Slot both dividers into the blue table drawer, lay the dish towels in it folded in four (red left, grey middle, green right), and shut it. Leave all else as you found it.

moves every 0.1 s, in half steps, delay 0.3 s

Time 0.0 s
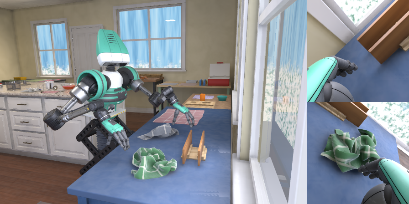C512 R454610519500600500590500456096t515488623i521606624m504606625r487607622l472604602e359588563 L541607587500600500411500545096t515512623i521394624m504394625r487393622l472396602e504585679

hold
R500492500 L500492500e493500496
R500478500e507494506 L500476500e479494491
R498460500e510484509 L498458502e468480487
R498448502498500498500e509472506 L498446502e466468486
R498448502e507466504 L498448502500500498500e468464487
R500454500500500500500e508466502 L500458500e472464489
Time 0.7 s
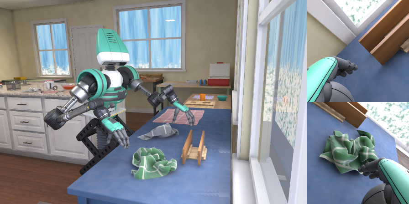C512 R454606519500600500590499456096t515488623i521606624m504606625r487607622l472604602e360587563 L541603587500600499411500545096t515512623i521394624m504394625r487393622l472396602e502585678

R502460500e506464501 L500464500500500500500e473464492
R500468500e505466505 L500470500e471466491
R500478500e504470509 L500480500e469470491
R500492500500500502500e503486505 L500494500500500500500e477488491
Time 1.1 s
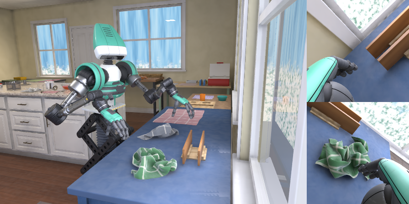C512 R454595519501600499590498456096t515488623i521606624m504606625r487607622l472604602e361581564 L541592587501600500411501545096t515512623i521394624m504394625r487393622l472396602e495577675

Le489502495
R500504500 L500504500
hold
hold
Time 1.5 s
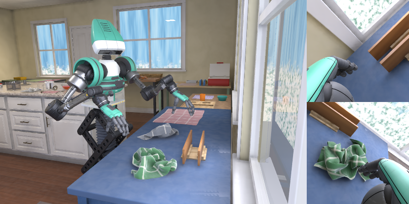C512 R454592519500600499590499456096t515488623i521606624m504606625r487607622l472604602e362575565 L541589588500600500411500545096t515512623i521394624m504394625r487393622l472396602e489571673

hold
Lr500504501
Li501500500m501500500r500524499l501512505
Li502500500m502500500r501558481l505543504
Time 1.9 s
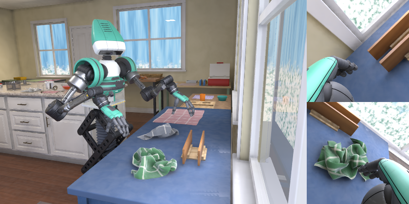C512 R454592519500600499590500456096t515488623i521606624m504606625r487607622l472604602e362575565 L541589587500600500411501545096t515512623i521394624m504394625r487393622l472396602e489572673

Lr502560455l507563481
Li502500500r502539451l505551456
Lr502512466l503524457
Lr501501488
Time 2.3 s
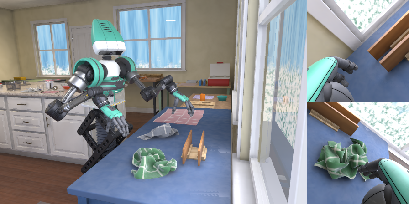C512 R454592519500600499590500456096t515488623i521606624m504606625r487607622l472604602e362575565 L541589587500600500411501545096t515512623i522395624m505394625r487436614l475424609e489572673

Ll500499491
Lr500500498
Rr500497501 Lr500500498l500499497
Ri501500500m501500500r500476499l501488505 Lr500500496
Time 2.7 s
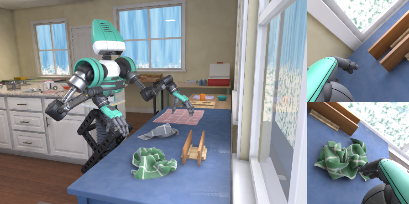C512 R454592519500600499590500456096t515488623i521606624m504606625r487607622l472604602e362575565 L541589587500600500411501545096t515512623i524395624m506394625r490460571l479462563e489572673

Ri502500500m502500500r501442481l505457504 Lr500500498
Rr502439455l507437481 Lr500500498
Ri502500500r502461450l505449456
Rl503476457
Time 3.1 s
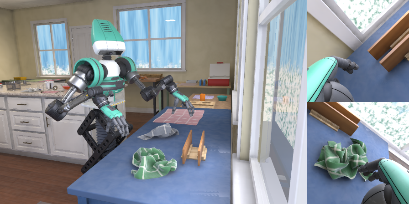C512 R454592519500600499590500456096t515488623i522605624m505606625r487579620l473589608e362575565 L541589587500600500411501545096t515512623i524395624m506394625r490460567l478461560e489572673

Rr501499488
Rl500501491
Rr501500498l500501497
Rr500500498l500501497 B500497500
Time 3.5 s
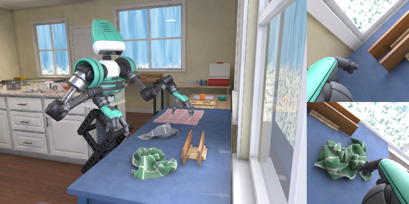C512 R454592519500600499590499456096t515488623i524605624m506606625r489540571l478538566e362575565 L541589587500600500411501545096t515512623i524395624m506394625r490460567l478461559e489572673

Rr500501496 B499493501
B498488502
Rr500500498 B497483503
B496479504
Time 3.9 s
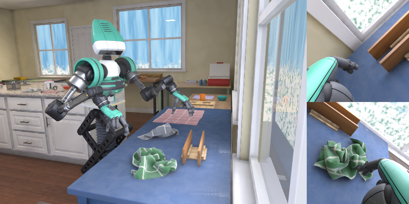C512 R454592519500600499590500456096t515488623i524605624m506606625r490540569l478539560e362575565 L541589587500600499411501545096t515512623i524395624m506394625r490460567l478461559e489572673

B496475504
B495471505
B495467505
B494464506
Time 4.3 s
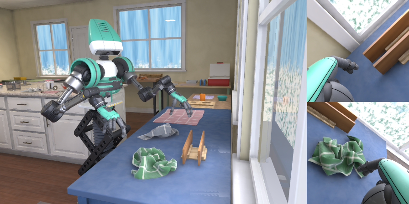C512 R450592513500600499590500457096t515488623i524605624m506606625r490540566l478539560e359575559 L537589582500600499410501544096t515512623i524395624m506394625r490460567l478461559e485572668

B494460507
B493457507
B492455507
B492453508
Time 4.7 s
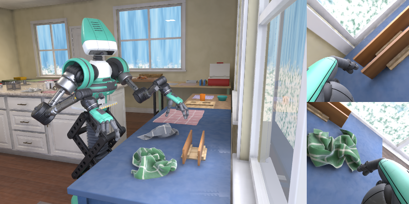C512 R444592501500600499591500458096t515488623i524605624m506606625r490540566l478539560e352575547 L530589572500600499410501543096t515512623i524395624m506394625r490460567l478461559e477572658

B492451509
B492449509
B492448508
B492447508
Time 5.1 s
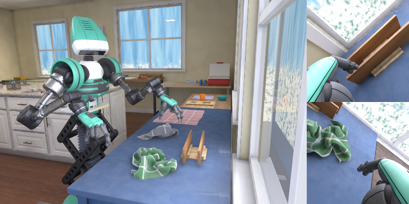C512 R436592486500600499592499460096t515488623i524605624m506606625r490540566l478539560e344575530 L520589559500600499409501541096t515512623i524395624m506394625r490460567l478461559e465572643

B491447509
B491447509
B492447509
B492448508
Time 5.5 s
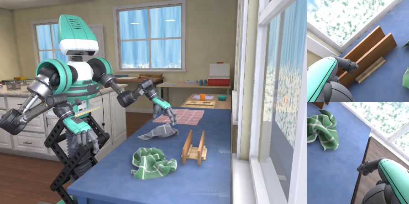C512 R428592468500600499593500462096t515488623i524605624m506606625r490540566l478539560e334575509 L510589542500600500408501539096t515512623i524395624m506394625r490460567l478461559e453572626

B492449508
B492451508
B492453508
B493456508
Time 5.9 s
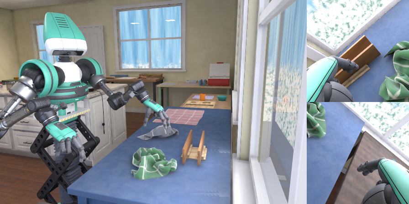C512 R420592449500600499594500465096t515488623i524605624m506606625r490540566l478539560e325575489 L499589526501600500407501536096t515512623i524395624m506394625r490460567l478461559e441572608

B493459507
B494462506
B494465506
B495468505
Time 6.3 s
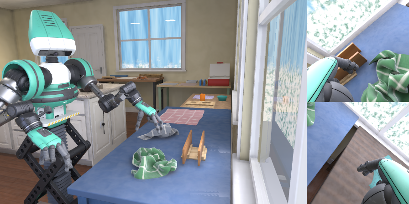C512 R413592433500600499594499467096t515488623i524605624m506606625r490540566l478539560e317575470 L491589512501600500406501534096t515512623i524395624m506394625r490460567l478461559e430572592

B495472505
B496477504
B497481503
R501498504500500500500 B498485502
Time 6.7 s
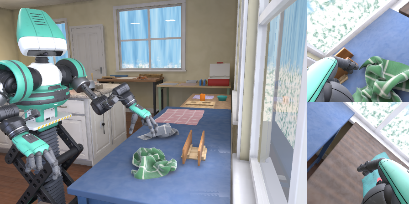C512 R408592421500600499595499469096t515488623i524605624m506606625r490540566l478539560e311575456 L485589501501600500405501532096t515512623i524395624m506394625r490460567l478461559e422572580

R502498502 B498490502
B499495501
hold
hold
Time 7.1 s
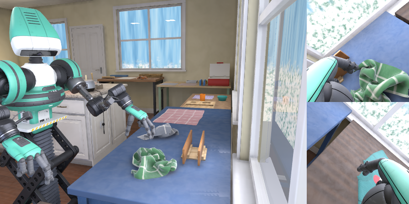C512 R406592415500600500595499470096t515488623i524605624m506606625r490540566l478539560e308575448 L482589496501600500405501532096t515512623i524395624m506394625r490460567l478461559e418572573

hold
hold
hold
R510502510500498500500t500502501i500495501m500498500 L496500509500502500500t500498501i500505501m500502500
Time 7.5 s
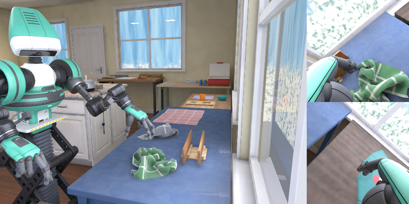C512 R406592415500600500595499470096t515488623i524605624m506606625r490540566l478539560e308575446 L481589495501600500405501531096t515512623i524395624m506394625r490460567l478461559e417572572

R527504527500494500500t500507501i500489501m500492500 L495500521500506500500t500493501i500511501m500508500e508508528
R545506545500490500500t500511501i500486501m500488500 L492502537500510500500t500489501i500514501m500512500e515512551
R560508559500488500500t500512501i500488500m500488500 L489502549500514500500t500488501i500512500m500512500e518512566
R570510569500486498500t500512500i500489500m500488500 L487506557500516500500t500488500i500511500m500512500e519510578
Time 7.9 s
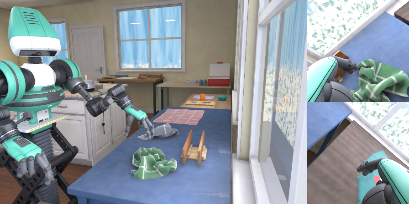C512 R407592416500600500596500471096t515489623i524602625m506605625r490540566l478539560e308575446 L481589497501600500405501532096t515511623i524398625m506395625r490460567l478461559e417572573

R575510575500486498500t500512500i500489500m500488500 L487504559500518502500t500488500i500511500m500512500e520504584
R577512577500486498500t500512500i500489500m501488500 L484506560500518502500t500488500i500511500m500512500e510506580
R577510575500484498500t500512500i500489500m501488500 L482504560500518502500t500488500i500511500m500512500
R577510575500484498500t500511500i500495500m500489500e576520509 L484504560502518502500t500489500i500505500m500511500
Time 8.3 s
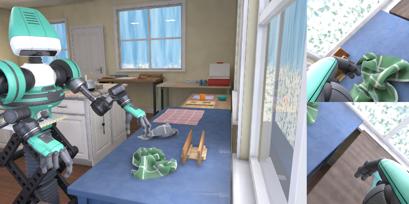C512 R420594429500600500598500480070t515503624i524586626m506590625r490540566l478539560e315574443 L478590507501600500409501542069t515497624i524414626m506410625r490460567l478461559e420575586

R577512577502484498500i500496500m500495500e580526518 L484504560502518500500i500504500m500505500
R579512577502484498500t500503500m500496500 L484504562500518500500t500497500m500503500
R577512577500486498500t500499500m500499500 L484506562500518502500t500501500
R577510575500486498500t500505499i500496499m500495499r500500499l501500499 L484504560500518502500t500495499i500504499m500504499r500500498l500500499
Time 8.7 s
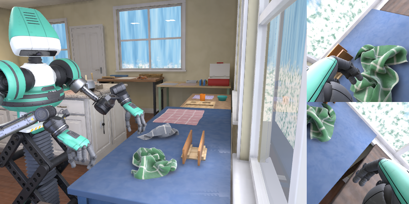C512 R436597445500600499600499491043t515517624i524575626m506575625r490540566l478539560e330576442 L475591520501600500416501554043t515483624i524425626m506425625r490460567l478461559e421577602

R577512575500484498500t500501500i500499500m500499500r500500499l501500500 L484504560502518502500t500499500i500501500m500501500r500500499l501500500
R577512575500484498500r499500500 L484504560502518500500
R577512575500484498500i500502500m500502500r500500501 L484506560500518500500i500498500r500500501l500500501
R575516575501484496500i500501500 L482506562500518502500i500499500
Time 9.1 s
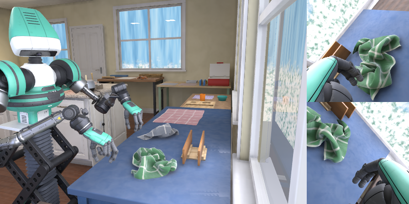C512 R453599462500600500600500502036t515521624i524572625m506572625r490540566l479539559e347580447 L471592533500600500424501565037t515479624i524428625m506428625r490460566l478461559e417579616

R570522569501486496500m500501500 L482506560500520502500
R549536548500492498500 L481508547500526500500
R523550524 L480510532500532500500
R505556507 L481510520502532500500
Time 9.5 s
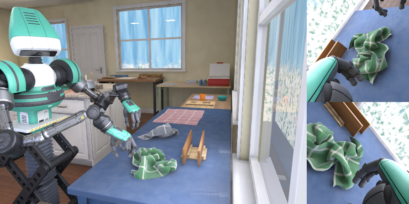C512 R469603478501600500599499514038t515520624i524573625m506573625r490540567l479539559e364580456 L467594546500600500433500574038t515480624i524427625m506427625r490460566l478461560e412578629

R498548500 L484510515502526500500
R498528498 L492506508500516502500
R500510500
hold
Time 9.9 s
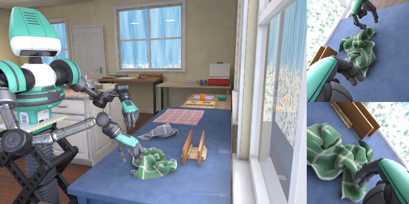C512 R474613483501600500599499516038t515520624i524573625m506574625r490540567l479539559e368582461 L463596552501600500451500587038t515480624i524427625m506427625r490460566l478461560e408575639

hold
R500500498
R500512498500498500500
R502524498
R504530501
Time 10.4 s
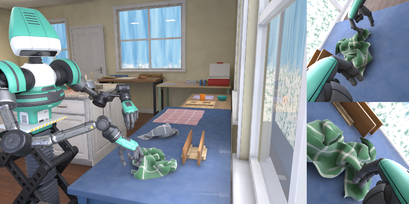C512 R474615483502600500599498516038t515520624i524573625m506574625r490540567l479539559e367583462 L463596553500600500455500589038t515480624i524427625m506427625r490460566l478461560e407575640

R504530501
R504530501
R502526500
R502518500
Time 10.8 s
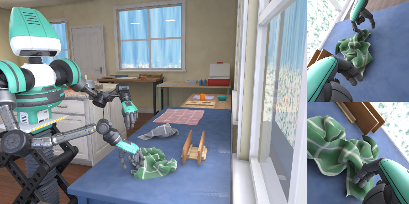C512 R474619482502600500598498517038t515520624i524573625m506574625r490540567l479539559e367583462 L463596553500600500455500589038t515480624i524427625m506427625r490460566l478461560e407575640

R500508498
R500506498t500501500
L500500500
hold
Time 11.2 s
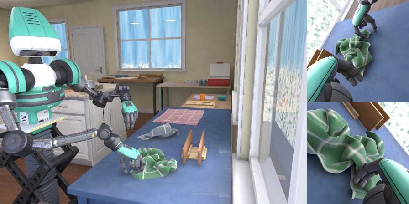C512 R475625483502600500598498517039t515519624i524573625m506573625r490540567l479539559e367584464 L463596553500600500455500589038t515480624i524427625m506427625r490460566l478461560e407575640

Rt500502500
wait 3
Rt500506500i500495500m500495500
hold
Ri500495500m500495500
Rt500507500i500495500m500495500
Ri500495500m500495500
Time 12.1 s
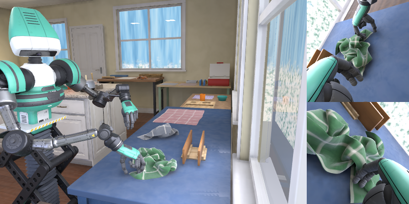C512 R475625483502600500598498517038t515519625i524572625m506573625r490540567l479539559e367584464 L462596553500600500455500589038t515480624i524427625m506427625r490460566l478461560e407575640

Rt500507499i500495500m500495500
Rt500508499i500495500m500495500
Ri500495500m500495500
Rt500505500i500494500m500495500
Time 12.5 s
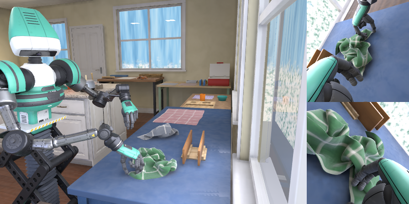C512 R475624482502600500598498517028t515523625i524566626m506566625r490540567l479539559e368584464 L462596553500600500455500589038t515480624i524427625m506427625r490460566l478461560e407575640

Rt500504500i500494500m500495500
Rt500504500i500494500m500495500
Rt500505500i500494500m500495500
Rt500505500i500494500m500495500
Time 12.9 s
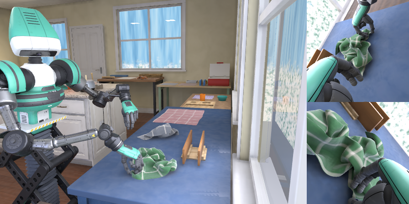C512 R476625483502600500598498517015t515530624i524560626m506560625r490540567l479539559e368584464 L463596553500600500455500589038t515480624i524427625m506427625r490460566l478461560e407575640

R496508499t500505500i500493499m500495500
Rt500505500i499493499m500495500
Rt500506500m500494500
Rt501508497i498495498m499496498r500500499
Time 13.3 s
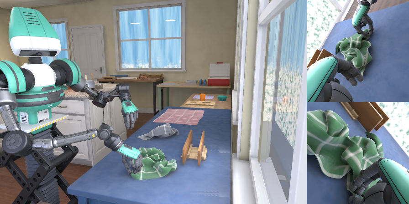C512 R476624483503600500598497517004t515535625i524554626m506554625r490540567l479539559e367584464 L463596553500600500455500589038t515480624i524427625m506427625r490460566l478461560e407575640

Rt502525490i496488495m498488493r500500497l500500498
Rt505539480i493481491m497481488l500500497
Rt506543476i493480489m499479487r500500497
Rt507542477i493482490m500481488r500500497l501501497
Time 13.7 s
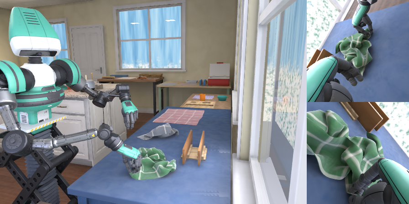C512 R476624483502600500598498517000t515536625i524548625m506551626r490540566l479539559e367584464 L462596553500600500455500589038t515480624i524427625m506427625r490460566l478461560e407575640

Ri493483491r500500497
R498506498r500500497l501501498
Rr500500497l500500498
Rl500500498
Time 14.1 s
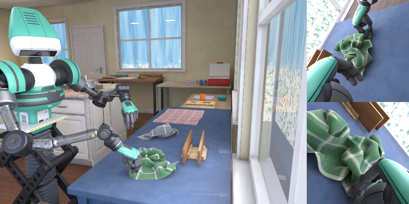C512 R475625483502600500598498517000t514539624i523545624m506549625r490540563l479539556e367584464 L462596553500600500455500589038t515480624i524427625m506427625r490460566l478461560e407575640

Rr500501497l500500498
Rl500501498
hold
R498498498r499501499 L506504493500508500500
R498482498r499501499l500501499 L514508483500522500500
R500468498 L520512474500532500500
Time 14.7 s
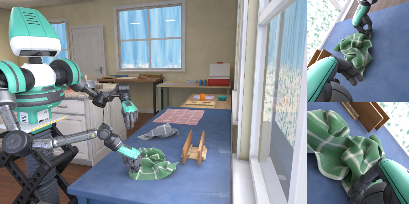C512 R475625483502600500598498517000t514539624i523545624m506549625r491541558l479540552e367584464 L462596553500600500455500589038t515480624i524427625m506427625r490460566l478461560e407575640

R500460498r500501499 L521512472500536498500
R498460498r500502499 L518514473500536498500
R495460493502498500500 L518514473500536500500
R488456479502492500500 L523516472500536500500
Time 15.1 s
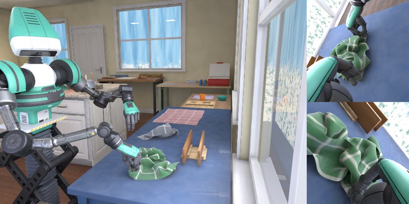C512 R475621482502600500598498517000t514539624i523545624m506550625r490541557l478542551e367583463 L465598550500600500468500595038t515480624i524427625m506427625r490460566l478461560e410575636

R477446456500480500500 L526520469500532500500
R467440437500472500500 L528520465500530500500
R463440430500470502500 L528520465498528500500
R461442430500470502500 L526520467498528500500
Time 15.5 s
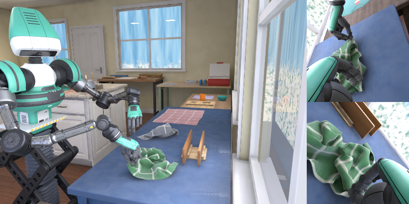C512 R473611479502600501598498521000t514539624i523545624m506550625r490543556l478542551e367580458 L470602543500600500497500600038t515480624i524427625m506427625r490460566l478461560e418574625

R461442430500470502500 L526520469498528500500
R463444430500472502500 L526520469498528500500
R465446430500474502500 L526520469498528500500
R470456442502476502500 L522516474500524500500
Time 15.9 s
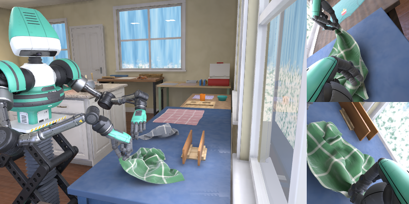C512 R467600466501600500592499539000t514539624i523545624m506550625r490543556l478542551e364576450 L476606537500600500516500599038t515480624i524427625m506427625r490460566l478461560e423572616

R478468460502482502500 L515510481500516500500
R486480478500490500500 L509506490500508500500
R494490490
hold
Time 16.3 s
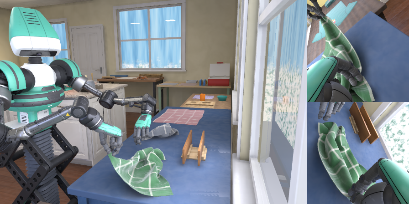C512 R459589452500600500583500556000t514539624i523545624m506550625r490543556l478542551e362569443 L481610531499600499536501593038t515480624i524427625m506427625r490460566l478461560e428568603

hold
L500500500
hold
hold
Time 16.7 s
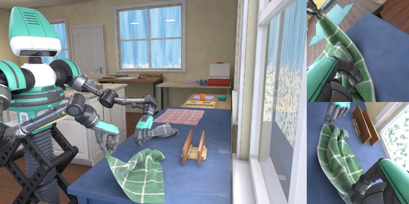C512 R458587449500600500580499560000t514539624i523545624m506550625r490543556l478542551e362568442 L482611529499600499539501592038t515480624i524427625m506427625r490460566l478461560e429566600

hold
L500504500500502500500
L500520498500504500500
L501534496498504500500
L503544497498504500500
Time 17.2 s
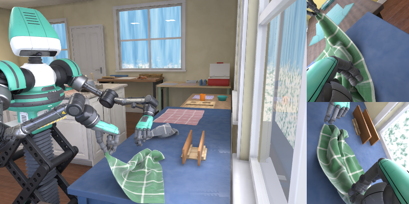C512 R458587449500600500580500560000t514539624i523545624m506550625r490543556l478542551e362568442 L482611529499600499539501592038t515480624i524427625m506427625r490460566l478461560e429566600

L503544497500506500500
L503542497500506500500
L502536498500504500500
L500524498
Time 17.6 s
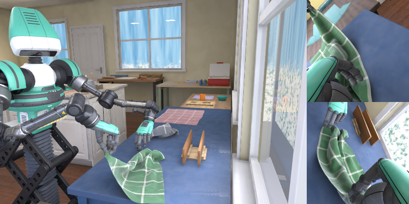C512 R458587449500600500580500560000t514539624i523545624m506550625r490543556l478542551e362568442 L483620528499600498543502590038t515480624i524427625m506427625r490460566l478461560e429566596

L500510500
L500506500
hold
Lm501499501
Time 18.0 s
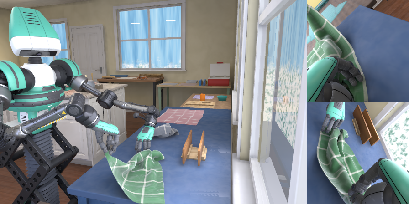C512 R458587449500600500580500560000t514539624i523545624m506550625r490543556l478542551e362568442 L483625528499600498544502590038t515480624i524427625m506428625r490460566l478461560e429566593

Lm501498501
hold
hold
Lm500497502
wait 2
Lt500496500i500504500m500501501
Lt500495500i500505500m500504501
L500506502t500495500i500505500m500504500
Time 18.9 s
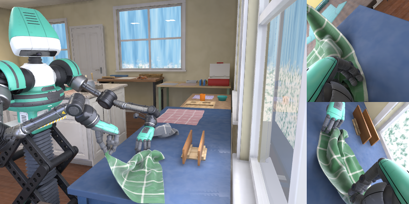C512 R458587449500600500580500560000t514539624i523545624m506550625r490543556l478542551e362568442 L483625528499600498544502590038t515480624i524427625m507428625r490460566l478461560e429566593

Lt500495500i500505500m500505500
Lt500496500i500505500m500505500
Lt500496500i500505500
Lt500496500i500505500m500504501
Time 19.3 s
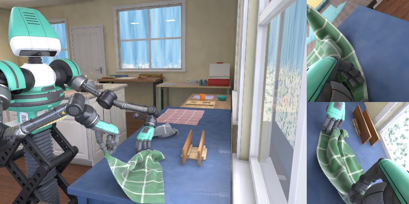C512 R457587449500600500580500560000t514539624i523545624m506550625r490543556l478542551e362568442 L483625528499600498544502590029t515475624i524432625m507431625r490460566l478461560e429566593

Lt500496500i500505500m500503501
Lt499496500i500506500m500503501
Lt499495500i500506500m500504501
Lt500495500i500506500m500504501
